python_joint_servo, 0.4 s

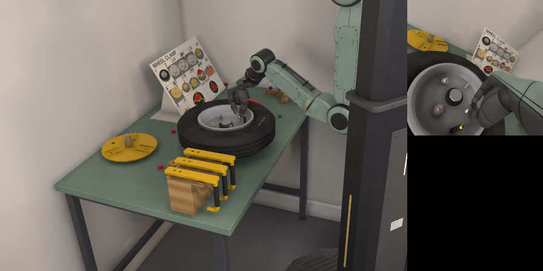R joints -24 -7 125 -8 -82 12, 480 166 874, 0 0 -100, 98 17 0, 4, tips 20 41 148, 21 74 150, 8 53 76, -14 51 68. Torso joints 669. Base. Camera -956 907 1647, 82 -33 -47, -42 -91 -8
arm.servo_j([-0.418, -0.117, 2.184, -0.147, -1.436, 0.216])
arm.gripper.move(0.004)
arm.move_thumb(0.020, 0.041, 0.148)
arm.move_index(0.021, 0.074, 0.150)
arm.move_middle(0.008, 0.053, 0.076)
arm.move_ring(-0.014, 0.051, 0.068)
torso.move(0.669)
base.move(0.000, 0.000, 0.000)

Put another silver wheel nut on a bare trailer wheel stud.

arm.servo_j([-0.418, -0.120, 2.176, -0.147, -1.424, 0.218])
arm.gripper.move(0.001)
arm.move_thumb(0.021, 0.051, 0.145)
arm.move_index(0.023, 0.063, 0.146)
arm.move_ring(-0.014, 0.050, 0.068)
